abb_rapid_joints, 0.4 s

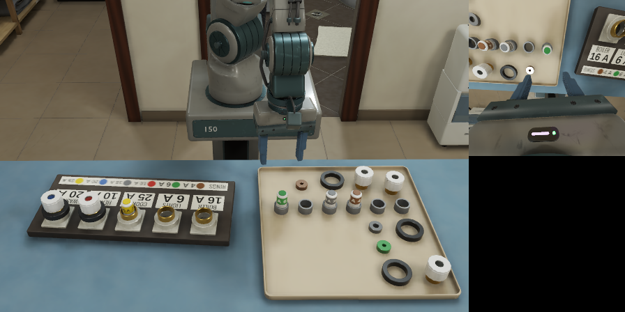R joints -48 13 -38 126 11 43 -5, 425 87 114, 1 -1 -100, 14 -99 1, 64. Torso joints 472. Base. Camera 1145 -11 710, -77 0 -64, 1 100 -1
MoveAbsJ [-47.5,13.2,-37.5,126.5,11.1,42.9,-5.3], vmax, fine, tool0;
g_MoveTo 63.6;
Set_torso [471.9];
Set_base [0.0,0.0,0.0];

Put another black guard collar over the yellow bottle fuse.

MoveAbsJ [-55.2,14.8,-29.6,125.2,10.7,41.9,-5.5], vmax, fine, tool0;
